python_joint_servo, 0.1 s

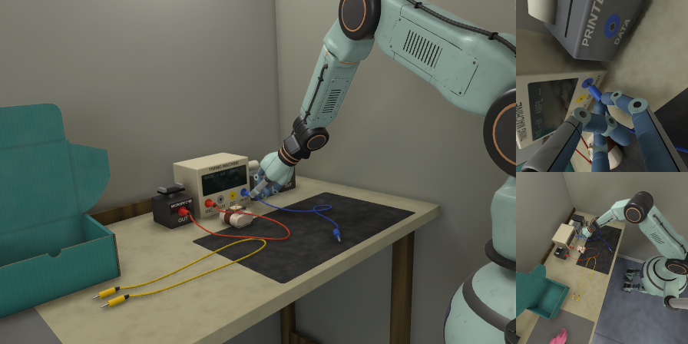R joints 18 49 88 -85 -24 -103, 687 -126 45, 67 19 -72, -74 9 -67, 14, tips 0 28 102, 10 2 145, -7 0 145. Torso joints 290. Base. Camera -154 630 391, 71 -66 -24, -69 -73 -5
arm.servo_j([0.309, 0.852, 1.527, -1.479, -0.425, -1.791])
arm.gripper.move(0.014)
arm.move_thumb(0.000, 0.028, 0.102)
arm.move_index(0.010, 0.002, 0.145)
arm.move_middle(-0.007, 0.000, 0.145)
torso.move(0.290)
base.move(0.000, 0.000, 0.000)

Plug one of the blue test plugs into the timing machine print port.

arm.servo_j([0.303, 0.872, 1.469, -1.548, -0.418, -1.707])
arm.gripper.move(0.000)
arm.move_thumb(0.000, 0.029, 0.102)
arm.move_index(0.000, 0.000, 0.141)
arm.move_middle(0.005, -0.007, 0.137)
